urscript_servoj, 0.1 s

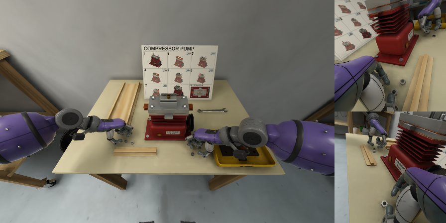R joints 83 68 -83 124 79 -34 7, 371 -115 17, -23 24 -94, 66 75 3, 12, tips 17 28 107, 18 66 108, 6 43 74, -10 40 66. L joints 78 70 -72 107 104 -40 -22, 429 192 9, -22 -26 -94, -69 73 -4, 11, tips 17 -28 106, 18 -66 108, 6 -43 74, -10 -40 66. Torso joints 378. Base. Head 0 48. Camera 181 0 476, 67 0 -74, 0 -100 0
servoj([1.4543, 1.1916, -1.4497, 2.1678, 1.3721, -0.5966, 0.1181]) # right
rq_move(224) # right
set_thumb([0.017, 0.028, 0.107]) # right
set_index([0.018, 0.066, 0.108]) # right
set_middle([0.006, 0.043, 0.074]) # right
set_ring([-0.010, 0.040, 0.066]) # right
servoj([1.3612, 1.2172, -1.2625, 1.8730, 1.8096, -0.6931, -0.3840]) # left
rq_move(225) # left
set_thumb([0.017, -0.028, 0.106]) # left
set_index([0.018, -0.066, 0.108]) # left
set_middle([0.006, -0.043, 0.074]) # left
set_ring([-0.010, -0.040, 0.066]) # left
set_torso([0.378])
set_base([0.000, 0.000, 0.0000])
set_head([-0.0010, 0.8365])

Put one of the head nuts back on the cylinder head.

servoj([1.4750, 1.1401, -1.4488, 2.0852, 1.6068, -0.6687, -0.1945]) # right
set_index([0.017, 0.066, 0.108]) # right
servoj([1.3433, 1.2090, -1.2716, 1.8756, 1.7897, -0.6694, -0.3780]) # left
set_index([0.017, -0.065, 0.108]) # left
set_middle([0.006, -0.044, 0.074]) # left
